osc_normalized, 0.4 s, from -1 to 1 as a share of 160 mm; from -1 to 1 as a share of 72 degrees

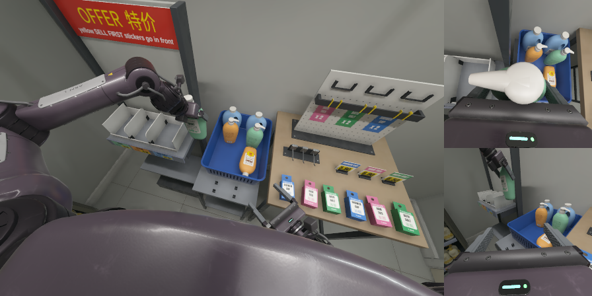R 294 -108 332, 70 69 -17, 70 -71 0, 110. L 548 217 416, 52 -10 -85, -9 -99 7, 102. Base. Camera 124 13 868, 54 10 -84, 19 -98 0

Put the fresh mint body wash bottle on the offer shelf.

[0.000, 0.005, 0.001, 0.000, 0.000, 0.000, -1.00, -0.063, 0.565, 0.246, 0.006, -0.008, -0.001, -0.68, 0.000, 0.000, 0.000]
